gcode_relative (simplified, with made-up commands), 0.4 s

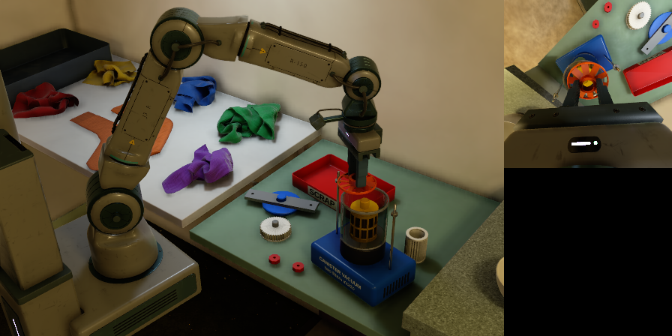R 457 -332 1042, 0 0 -100, 45 89 0, 30. Base. Camera -426 -1059 1792, 54 65 -54, 75 -66 -5

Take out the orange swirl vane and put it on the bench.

G91 G1 X-23.3 Y82.3 Z5.8 A0.0 B0.0 C0.0 S26.9
